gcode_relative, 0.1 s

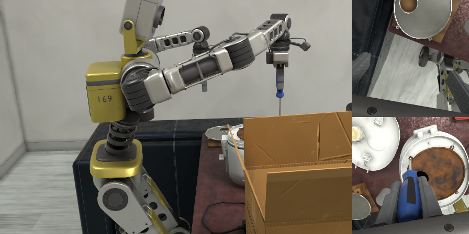R 513 18 325, 0 -2 -100, -18 -98 2, 24. L 287 391 241, 0 0 -100, 0 -100 0, 110. Base. Camera 97 -1621 817, 3 94 -33, 100 -6 -7

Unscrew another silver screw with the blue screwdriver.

T1 G91 G1 X-0.5 Y0.1 Z0.0 A0.0 B0.0 C9.1 S0.0
